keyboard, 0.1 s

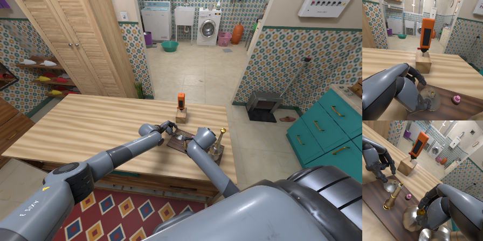R 104 630 390, 0 100 -1, 23 1 97, 16, tips 17 30 123, 25 63 125, 6 62 124, -13 40 67. L -35 675 490, 67 74 -1, 8 -9 -99, 20, tips 17 -21 123, 26 -71 125, 6 -44 74, -13 -41 66. Base. Camera 738, 0 76 66, 100 0 0

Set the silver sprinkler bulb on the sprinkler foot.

R> x7 thumb 0 -1 0 middle 0 -2 0 L> d5 f6 x5
